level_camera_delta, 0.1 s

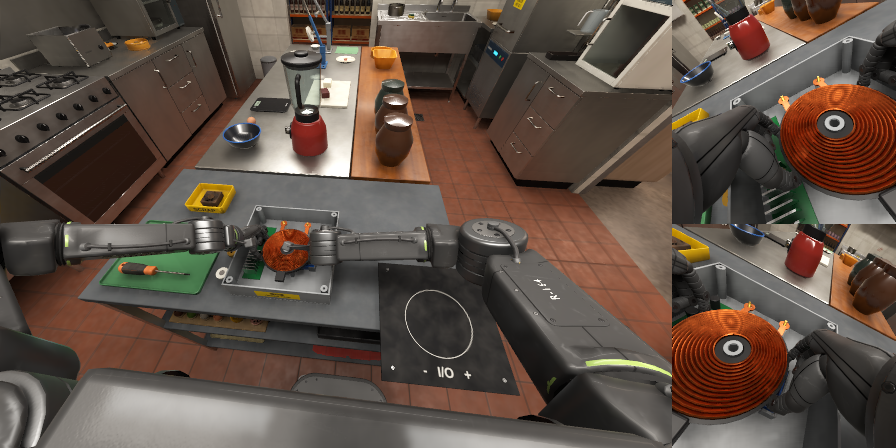R -74 567 344, -31 95 -3, 13 7 99, 32, tips 7 9 104, 11 71 105, 6 36 61, -8 34 55, -18 33 49. L -210 567 356, 28 96 -9, -6 -8 -100, 33, tips 8 -8 104, 11 -70 105, 5 -36 61, -9 -33 55, -18 -33 49. Base. Head 6 51. Camera 623, 0 78 62, 100 0 0

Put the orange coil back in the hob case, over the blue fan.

R498501499500500500498t505501500i502498500m500500500r500500501l500500500 L503501500500500500498t505499500i502502500m500500501r500500500l500500500 B500500500
